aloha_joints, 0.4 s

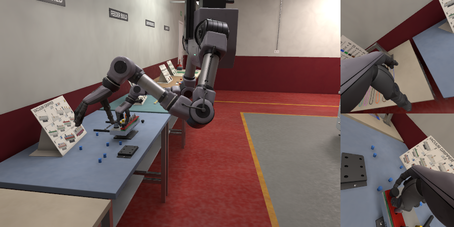R joints -3 20 100 36 -64 -29, 453 -336 121, 0 -2 -100, 87 48 -1, 13, tips 13 28 123, 22 67 125, 5 45 63, -12 42 57, -28 40 51. L joints 10 30 120 26 -90 14, 498 375 335, 0 0 -100, -100 0 0, 96, tips 15 12 123, 26 -105 124, 5 -106 125, -16 -106 122, -40 -102 103. Torso joints 689. Base. Camera 327 1387 615, -10 -97 -24, -100 10 1
[0.176, 0.516, 2.094, 0.456, -1.566, 0.249, 1.00, 0.015, 0.012, 0.123, 0.026, -0.105, 0.124, 0.005, -0.106, 0.125, -0.016, -0.106, 0.122, -0.040, -0.102, 0.103, -0.051, 0.357, 1.745, 0.631, -1.110, -0.501, 0.14, 0.013, 0.028, 0.123, 0.022, 0.067, 0.125, 0.005, 0.045, 0.063, -0.012, 0.042, 0.057, -0.028, 0.040, 0.051, 0.689, 0.000, 0.000, 0.000]

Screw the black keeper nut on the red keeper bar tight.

[0.175, 0.516, 2.094, 0.456, -1.566, 0.250, 1.00, 0.015, 0.012, 0.123, 0.026, -0.105, 0.124, 0.005, -0.106, 0.125, -0.016, -0.106, 0.122, -0.040, -0.102, 0.103, 0.249, 0.401, 1.411, 1.036, -1.619, -1.467, 0.13, 0.015, 0.027, 0.125, 0.022, 0.068, 0.126, 0.005, 0.044, 0.074, -0.012, 0.040, 0.066, -0.027, 0.038, 0.059, 0.689, 0.000, 0.000, 0.000]
